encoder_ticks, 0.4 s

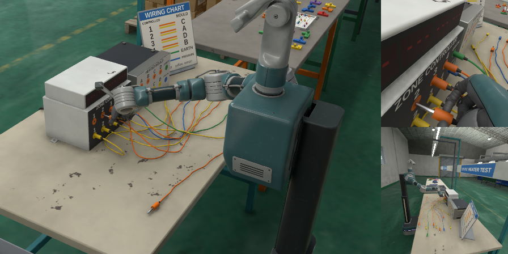R joints 58 36 -71 80 21 -91 134, 668 -254 950, 41 3 -91, 12 -99 3, 3, tips 18 34 106, 19 59 108, 7 45 63, -10 43 56, -22 41 51. Torso joints 801. Base. Camera -224 1110 1948, 33 -78 -53, -90 -43 7
2711,2456,1240,2959,2283,1016,3571,3,18,34,106,19,59,108,7,45,63,-10,43,56,-22,41,51,801,0,0,2048

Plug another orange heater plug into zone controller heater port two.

2710,2456,1240,2961,2282,1015,3572,0,18,45,100,21,45,100,7,45,62,-11,43,56,-21,41,52,801,0,0,2048
